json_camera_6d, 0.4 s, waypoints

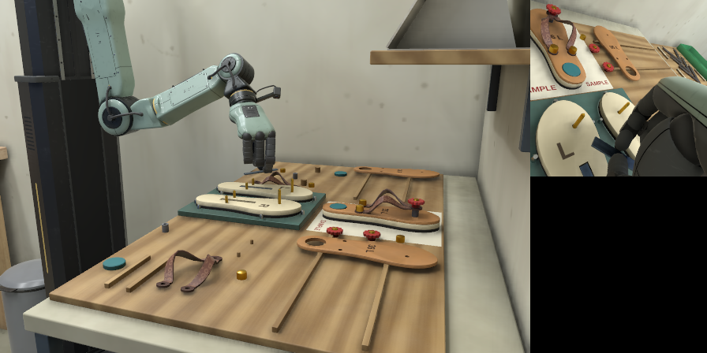R -5 -8 1074, 6 97 23, 27 21 -94, 0, tips 22 42 129, 25 68 131, 8 54 76, -13 51 67. Base. Camera 343, 0 -97 -25
{"arm": {"position": [-0.005, -0.008, 1.074], "rotation": [0.961, -0.115, 0.251, 0.270, 0.209, -0.940], "gripper": 0.000, "thumb": [0.022, 0.042, 0.129], "index": [0.025, 0.068, 0.131], "middle": [0.008, 0.054, 0.076], "ring": [-0.013, 0.051, 0.067]}, "base": [0.000, 0.000, 0.000]}

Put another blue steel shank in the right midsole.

{"arm": {"position": [-0.033, 0.010, 1.031], "rotation": [0.994, -0.031, -0.107, -0.096, 0.231, -0.968], "gripper": 0.000, "thumb": [0.023, 0.048, 0.126], "index": [0.025, 0.063, 0.128], "middle": [0.008, 0.054, 0.075], "ring": [-0.013, 0.051, 0.068]}, "base": [0.000, 0.000, 0.000]}
